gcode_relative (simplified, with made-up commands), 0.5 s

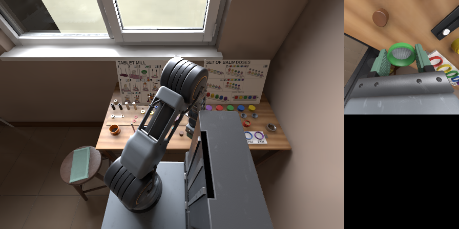R -172 -319 798, -1 0 -100, -64 -77 1, 54. Base. Head -89 54. Camera -59 93 1547, 1 -58 -81, -100 -2 0

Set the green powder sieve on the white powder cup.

G91 G1 X91.5 Y2.1 Z72.0 A-0.1 B-0.1 C0.2 S46.5
